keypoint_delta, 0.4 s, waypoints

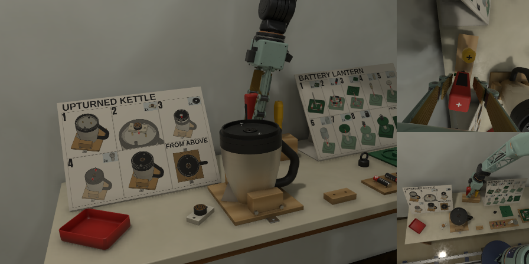R 159 282 1043, -23 97 -3, 14 0 -99, 68. Camera 1194, -2 29 96, 100 7 0

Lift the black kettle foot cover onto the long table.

R500411497494499541505499459
